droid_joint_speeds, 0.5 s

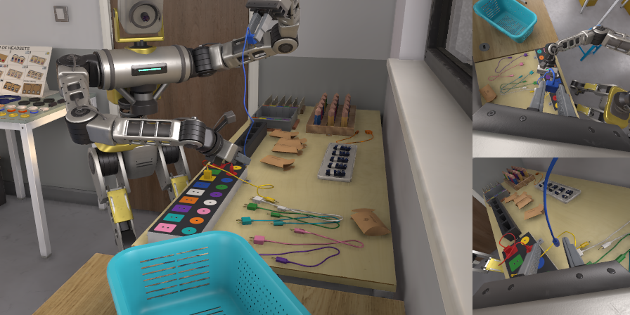R joints 71 11 -77 65 -57 62 -64, 470 120 877, -27 81 -53, 96 26 -9, 44. L joints 111 44 -63 79 -61 101 -23, 456 170 1206, 15 -57 -80, -97 -26 0, 22. Torso joints 330. Base. Camera 1517 -502 1320, -81 47 -34, 50 86 0

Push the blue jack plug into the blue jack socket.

[-0.02, -0.09, 0.03, -0.10, -0.02, -0.05, -0.11, 0.76, 0.00, 0.00, 0.00, 0.00, 0.00, 0.00, 0.00, 1.00, 0.000, 0.000, 0.000, 0.000]
